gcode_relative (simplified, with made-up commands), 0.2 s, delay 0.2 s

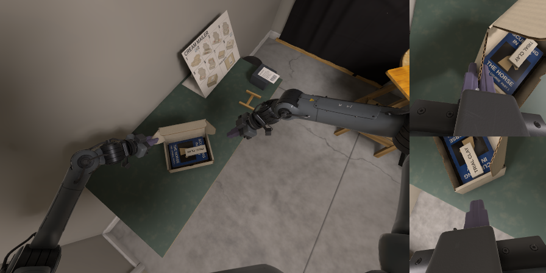R 482 -163 198, 0 57 -82, 98 -15 -10, 0. L 517 183 175, 45 -51 -73, -76 -65 -3, 6. Base. Head -8 68. Camera 216 -8 885, 37 -5 -93, -14 -99 0

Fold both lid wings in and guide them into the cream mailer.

T1 G91 G1 X19.0 Y8.8 Z-9.6 A-0.6 B-1.9 C4.7 S0.0
T2 G91 G1 X0.0 Y0.0 Z0.0 A0.0 B0.0 C0.0 S0.0
